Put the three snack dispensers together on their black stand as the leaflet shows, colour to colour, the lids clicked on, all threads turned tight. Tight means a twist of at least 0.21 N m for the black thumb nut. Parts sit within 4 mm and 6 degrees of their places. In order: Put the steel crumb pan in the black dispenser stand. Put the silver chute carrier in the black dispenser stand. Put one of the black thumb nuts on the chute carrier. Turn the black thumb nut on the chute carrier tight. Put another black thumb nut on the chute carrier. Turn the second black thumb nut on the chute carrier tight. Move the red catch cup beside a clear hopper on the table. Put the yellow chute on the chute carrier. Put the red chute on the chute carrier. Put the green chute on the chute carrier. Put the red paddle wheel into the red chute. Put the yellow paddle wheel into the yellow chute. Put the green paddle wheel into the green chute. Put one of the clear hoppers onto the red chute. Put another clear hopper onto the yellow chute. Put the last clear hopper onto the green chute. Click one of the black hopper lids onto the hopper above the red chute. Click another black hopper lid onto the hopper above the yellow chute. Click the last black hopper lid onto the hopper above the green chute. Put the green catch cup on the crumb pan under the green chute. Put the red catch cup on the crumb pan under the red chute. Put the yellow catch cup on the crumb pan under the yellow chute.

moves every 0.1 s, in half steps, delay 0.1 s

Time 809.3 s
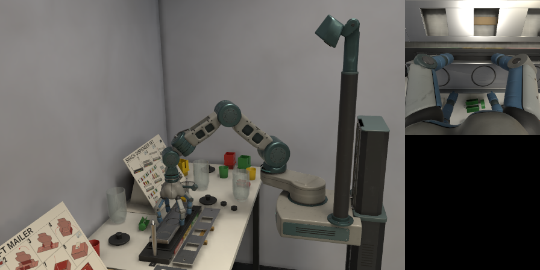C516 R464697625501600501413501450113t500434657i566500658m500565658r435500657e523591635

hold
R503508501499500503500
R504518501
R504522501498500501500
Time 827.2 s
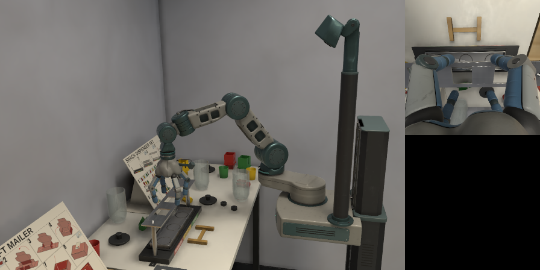C516 R463667612500600500412500452106t500438658i563500658m500562658r439500658e530583630

R545482527500504500500t500511500i489500500m500489500r512500500
R556490533500506500500t500512500i488500500m500488500r512500500
R566498543499506498500t500513500i488500500m500488500r512500500
R570504550499506498500t500513500i487500500m500487500r512500500
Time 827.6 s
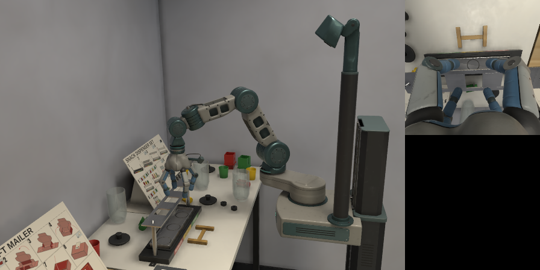C516 R473664618499600500411499455078t500452658i550500658m500549658r453500658e539578635

R572508553499506498500t500512500i487500500m500487500r512500500
R568514555499506498500t500507500i494500500m500494500r506500500
R565516558500506500500i494500500m500494500r505500500
R560518562502508499500t500504498i495500498m500494498r505500498
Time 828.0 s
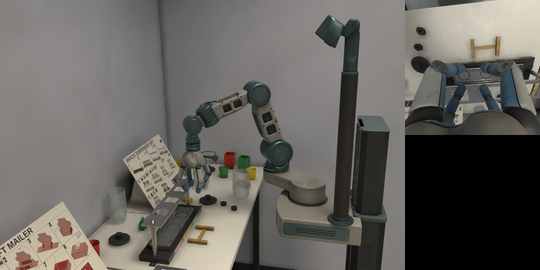C516 R490667632499600500408499460052t500466658i537500658m500537658r465500658e555573644

R558522562501508497500t500501500i497500500m500497500r502500500
R554526564499506498500m500499500
R551526567500506500500t500499500
R548528570500508500500
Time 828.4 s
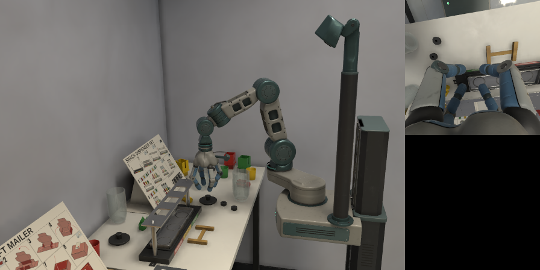C516 R502672646499600500407499465048t500467658i534500658m500534658r467500658e565572650

R543532570499508498500
R541534568499506498500
R537536570502506499500
R533540571502506499500
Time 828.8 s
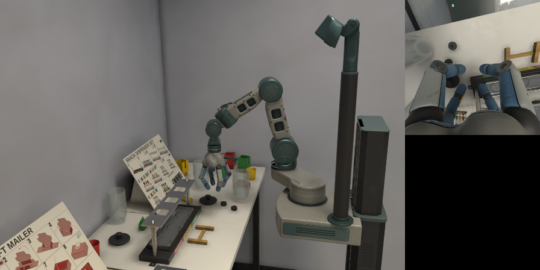C516 R511679661500600500405500470048t500467657i534500658m500534658r466500658e568572655

R530546568500506500500
R527550565
R522554558502504499500
R516556545502504499500e477522531
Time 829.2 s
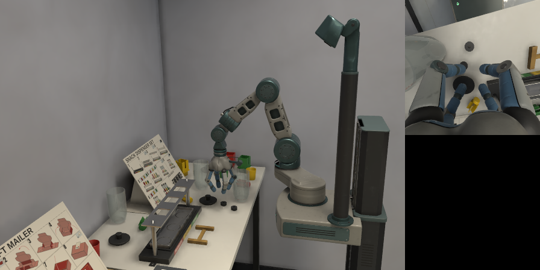C516 R516690675500600499404500473048t500467657i534500658m500534658r466500658e565574661

R509554531e478522527
R506544517501502502500e476518517
R500534506
R500522500
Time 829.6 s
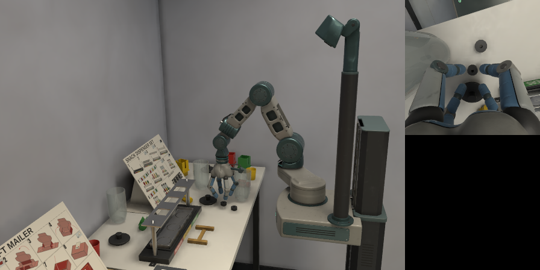C516 R517700679500600500403500474048t500467657i534500658m500534658r466500658e560578666

hold
R500502500
hold
R500500500
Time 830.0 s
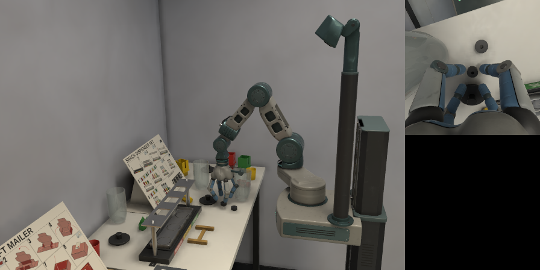C516 R517702679500600500403500474048t500467657i534500658m500534658r466500658e559579666

hold
R500506500
R500516500
R500524500
R500528500
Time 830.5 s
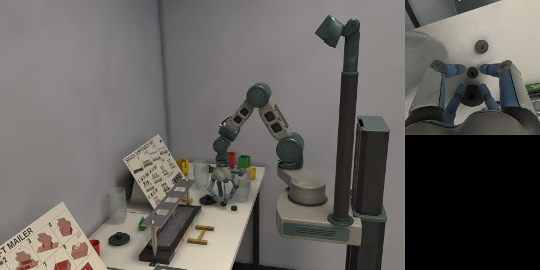C516 R517703679500600500403500474048t500467657i534500658m500534658r466500658e558580666

R500528500
R500522500
R500514500
hold
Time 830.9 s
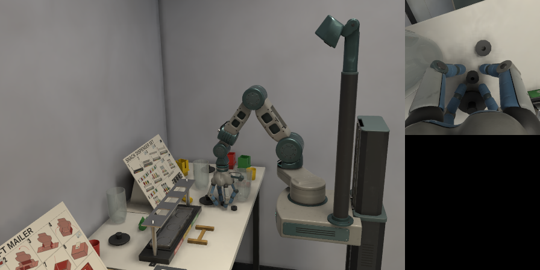C516 R517709679500600500403500474048t500467657i534500658m500534658r466500658e554582668

hold
R500500500
hold
Rt500504501i494500500m500495500r506500500
hold
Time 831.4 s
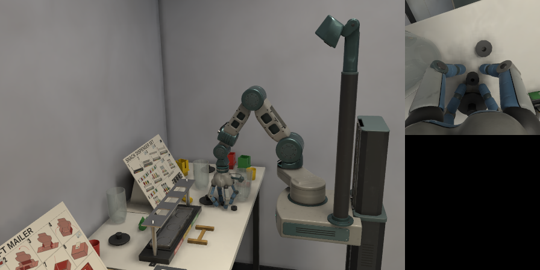C516 R518710679500600500403500474046t500467657i533500658m500533658r467500658e553583668

Rt500505500i494500500m500494500r506500500
Rt500506500i494500500m500494500r506500500
Rt500506500i494500500m500495500r506500500
Rt500506500i494500500m500494500r506500500
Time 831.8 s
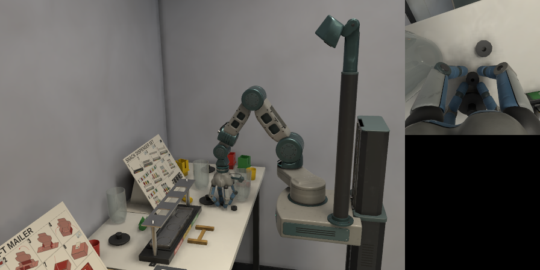C516 R518710679500600500403500474034t500474658i526500658m500526658r474500658e553583668

Rt500506500i494500500m500494500r506500500
Rt500506500i494500500m500494500r506500500
Rt500502499i497500499m500498499r502500499
Rt500508495i487500493m500488493r513500493
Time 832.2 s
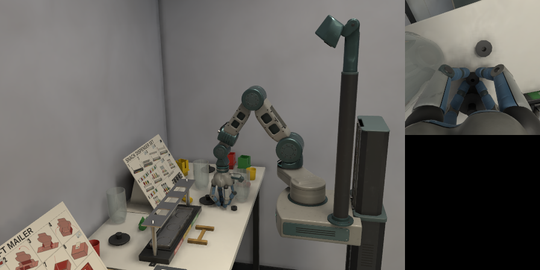C516 R518710679500600500403500474025t500479659i522500659m500522659r478500659e553583668

Rt500515491i476500486m500477487r524500486
Rt500520489i469500481m500470482r530500481
R500494500i470500482m500471483r529500482
R500486500
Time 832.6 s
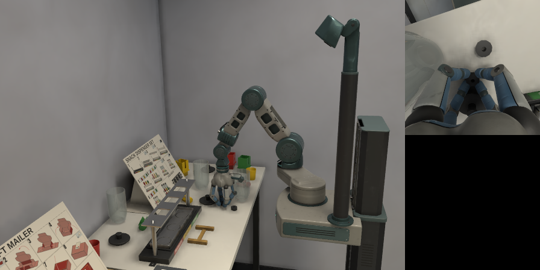C516 R518709679500600500403500474022t500480657i521500657m500521657r480500657e553583668

R498474494500496500500
R497462486500492500500
R491450467500480500500
R482442443500464500500
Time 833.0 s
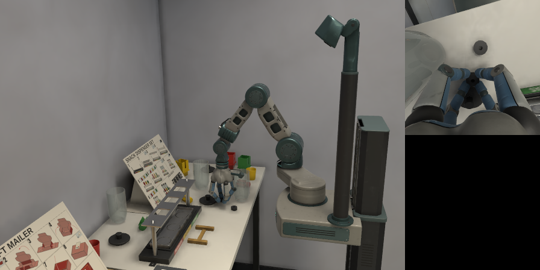C516 R517703677500600500405500470022t500480657i521500657m500521657r480500657e557580666

R472440419499450498500
R464440402499440498500
R459444396500434500500
R457448394500432500500
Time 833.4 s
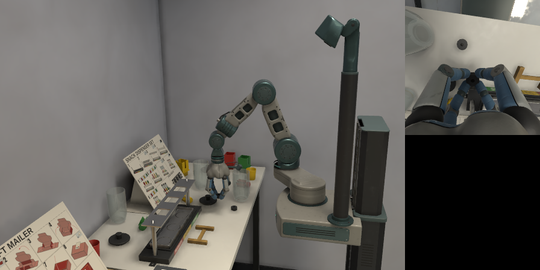C516 R510689656499600500428500431021t500480657i521500657m500521657r480500657e562574655

R455450395499430498500
R451454396499430498500
R447456398500432500500
R446460400500432500500
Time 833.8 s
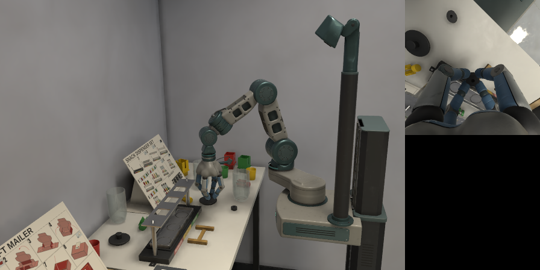C516 R499678634500600500472500404021t500480657i521500657m500521657r480500657e558573646

R442462402500432500500
R439464405500432500500
R437464405500430500500
R436466408498430501500
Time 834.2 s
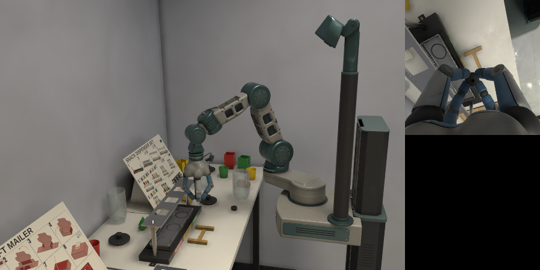C516 R488671615500600501517501401021t500480657i521500657m500521657r480500657e551575639

R432470409498432501500
R429472412500432500500
R427476411500432500500e433536441
R425478412501432502500
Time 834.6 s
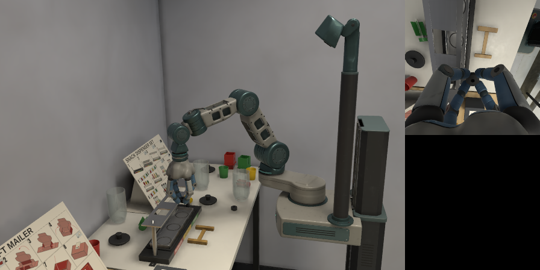C516 R474664596501600500564500423021t500480657i521500657m500521657r480500657e538579627

R425482418499432503500
R424488423498434501500
R430498433500442500500
R440510445501454502500
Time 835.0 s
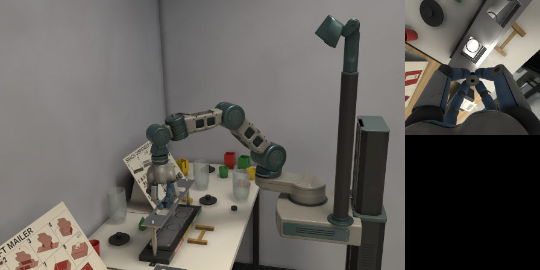C516 R456661576501600500595499468021t500480657i521500657m500521657r480500657e519591609

R457520462499468503500
R476528481499482503500
R489524493499492503500
R497512499
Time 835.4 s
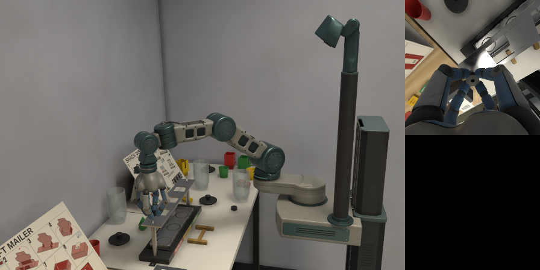C516 R450666571501600500599499484021t500480657i521500657m500521657r480500657e513597603

hold
hold
hold
R500502500500488500500
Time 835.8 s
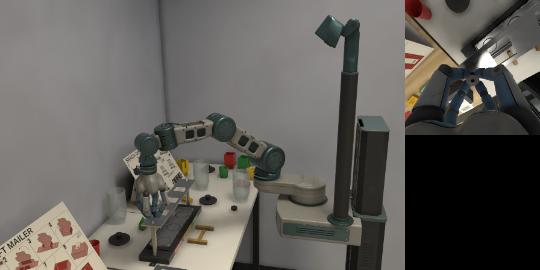C516 R450666571500600500599500484021t500480657i521500657m500521657r480500657e514597604

R500502500500474500500
R500504500500466500500
R500504500500466500500
R500504500501468502500t500518491
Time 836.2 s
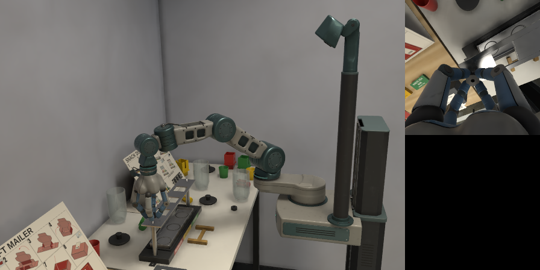C516 R450667571500600500600500506021t500480657i521500657m500521657r480500657e513597604

R500504500501472502500
R500508500500484500500
R500512500
R500514500
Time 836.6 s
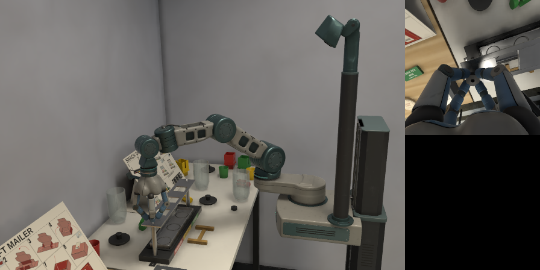C516 R449668571500600500598500520021t500480657i521500657m500521657r480500657e514598604

R500512500500500500500
R500508500
R500502500
hold
hold
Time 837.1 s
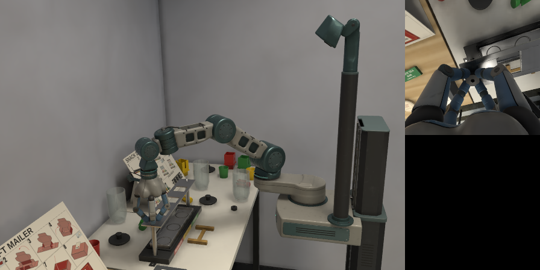C516 R450670571500600500598500520021t500480657i521500657m500520657r480500657e513598604

R500502500500548500500
R500502500500598500500
R500502500500616500500e499498498
R500502500500618500500
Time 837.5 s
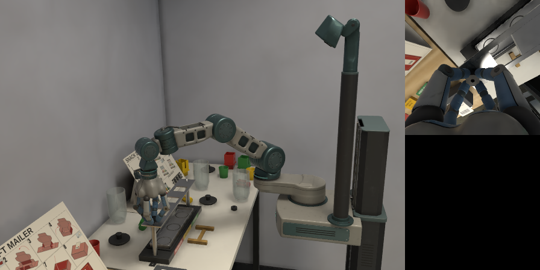C516 R450670571500600500597500474021t500480657i521500657m500520657r480500657e513598603

R500502500498618501500
R500502500500618500500
R500502500500618500500
R500502500500618500500
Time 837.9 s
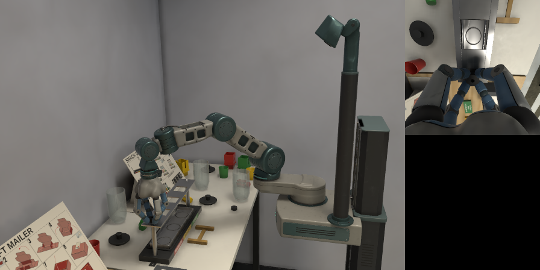C516 R450670571500600500532500405021t500480657i521500657m500520657r480500657e514596603

R500502500500618500500
R500502500500618500500e499500498
R500502500500618500500
R500502500498618501500
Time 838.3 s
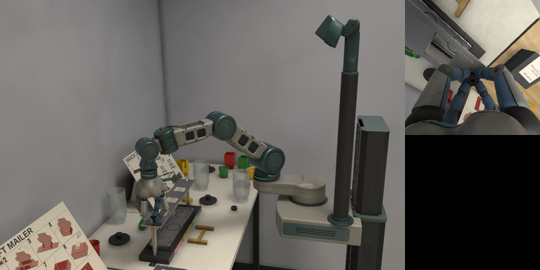C516 R450670571500600500457500410021t500480657i520500657m500520657r480500657e514595602

R500502500500618500500t500517491i470500481
R500502500500616500500
R500502500500616500500
R500502500498618501500
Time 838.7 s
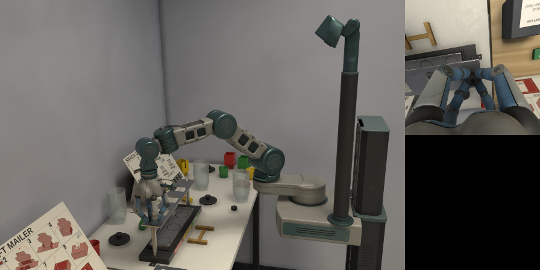C516 R450670571500600500403500476021t500480657i520500657m500520657r480500657e514593601

R500502500498618501500
R499502498500618500500
R499502498500618500500
R500502500500616500500
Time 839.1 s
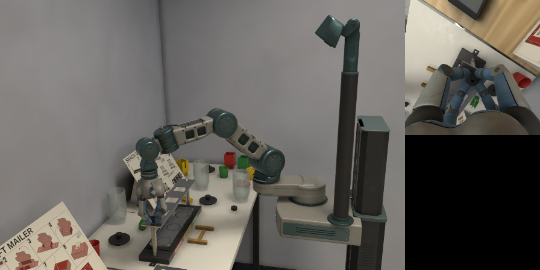C516 R450670571500600500427499568021t500480657i520500657m500520657r480500657e515591599

R500502500498616501500e500498500
R500502500498618501500
R500502500500618500500
R500502500500618500500
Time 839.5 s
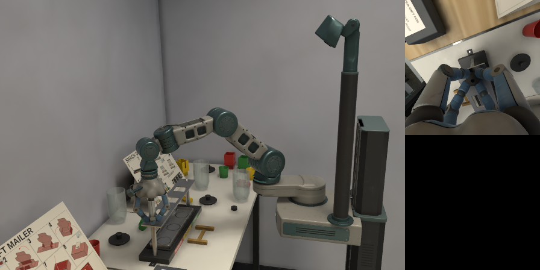C516 R450670571500600500494500600021t500480657i520500657m500520657r480500657e515591599

R500502500500618500500
R500502500498610501500
R500502500500568500500
R500502500500524500500
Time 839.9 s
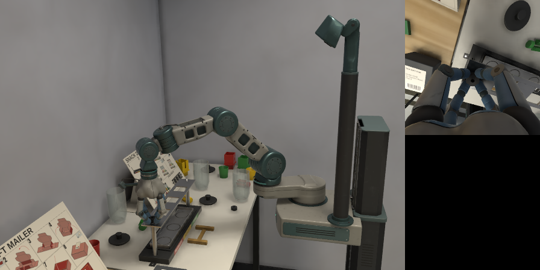C516 R450670571500600500570500571021t500480657i520500657m500520657r480500657e515589596

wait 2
Rt500513494i477500487m500478488r522500488
Rt500504498i492500496m500492496r508500496
Rt500499500i501500500m500501500r499500500
Rt500497500i503500500m500503500r497500500
Rt500495500i505500500m500505500r495500500
Rt500493500i507500500m500507500r493500500
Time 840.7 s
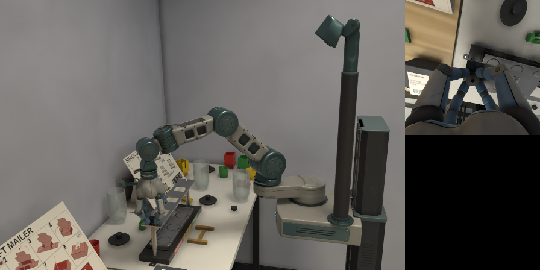C516 R450671571500600500572500570027t500477657i523500658m500523657r477500657e515590596

Rm500505500
Rt500497500i503500500
R500498500500492500500r499500500
R500498500500452500500
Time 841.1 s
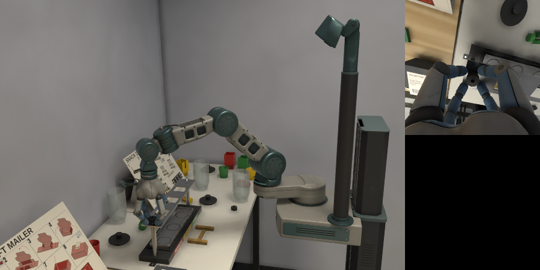C516 R450671571500600500571500570038t500471657i529500658m500528657r471500657e515590596

R500500500500408500500
R501500502500388500500
R499500503500386500500
R500500500500386500500
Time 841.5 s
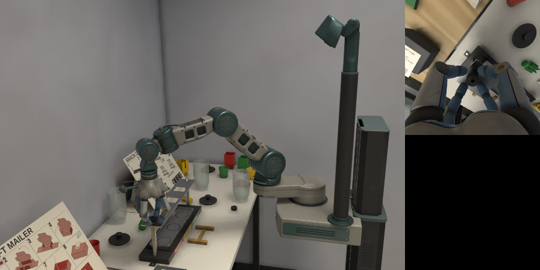C516 R450671571500600500523500597038t500471657i529500658m500529657r471500657e515590597

R500500500500384500500
R500500500500384500500
R500498500500386500500
R500498500500386500500e496512514
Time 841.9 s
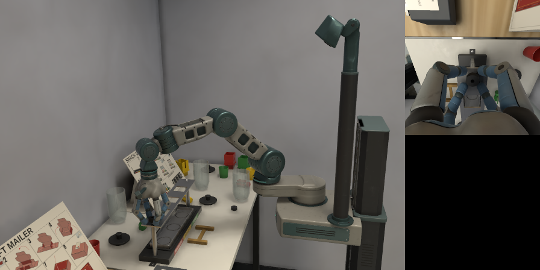C516 R450671571500600500441500581038t500471657i529500658m500529657r471500657e515591599

R500500500500384500500
R499500503500384500500
R500500500500386500500
R501500497502386499500
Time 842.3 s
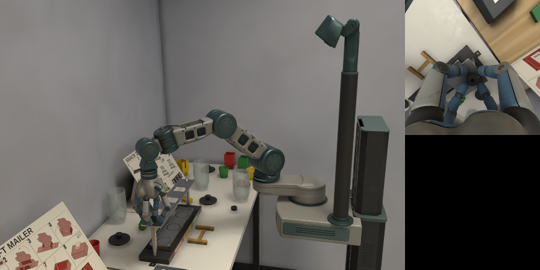C516 R450670571500600500400500497038t500471657i529500658m500529657r471500657e514593601

R501500502502386499500
R500500500500384500500
R500500500500384500500
R500498500500386500500
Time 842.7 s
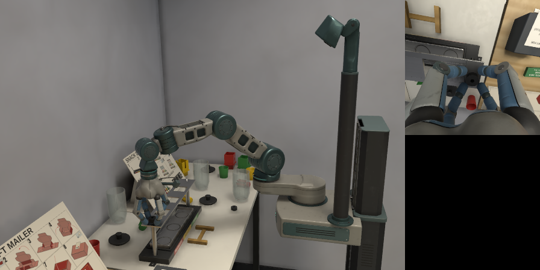C516 R450671571500600500429500430038t500471657i529500658m500529657r471500657e514594602

R500498500500386500500
R500500500500384500500
R500500500500384500500
R500500500501386502500
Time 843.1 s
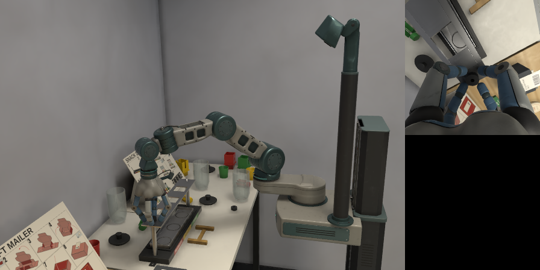C516 R450670571500600500507500400038t500471657i529500658m500529657r471500657e514595603

R500500500501386502500
R500498500502384499500e501514504
R500500500502384499500
R500500500500386500500
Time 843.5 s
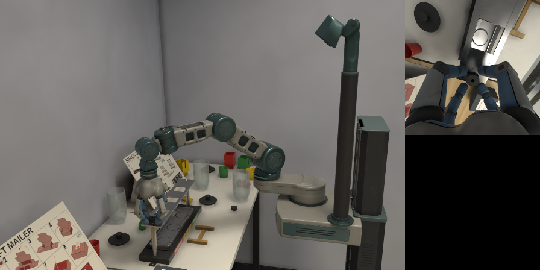C516 R450670571500600500587500450038t500471657i529500658m500529657r471500657e513598604

R502500499500394500500
R500500500500432500500
hold
hold
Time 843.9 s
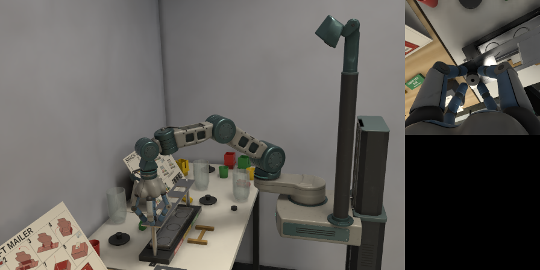C516 R450670571500600500600500508038t500471657i529500658m500529657r471500657e513599604

hold
Rt500504500i495500500m500496500r505500500
hold
Rt500504500i495500500m500496500r505500500
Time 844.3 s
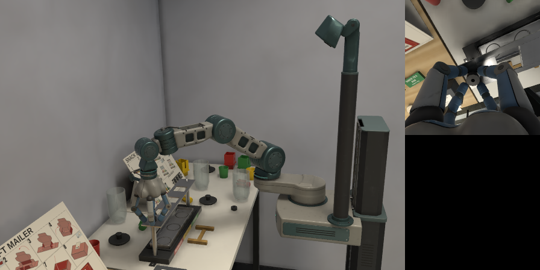C516 R450670571500600500600500509035t500473657i527500658m500527657r473500657e513599604

Rt500504500i495500500m500496500r505500500
Rt500504500i495500500m500496500r505500500
Rt500504500i499500500m500496500r505500500
Rt500504500m500501500r500500499
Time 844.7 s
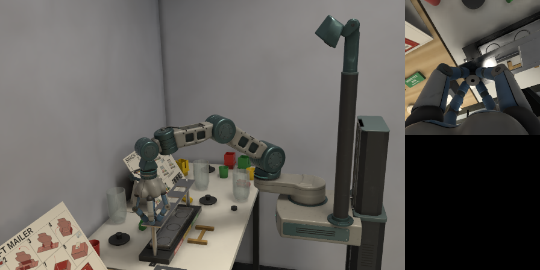C516 R450670571500600500600500509026t500478657i523500658m500523658r478500658e513598604

Rt500506497i488500494m500490495r511500494
Rt500511494i478500489m500481490r520500489
Rt500512493i476500488m500478489r522500489
R501498502500524500500i478500489m500480490
R501498502500570500500r520500490
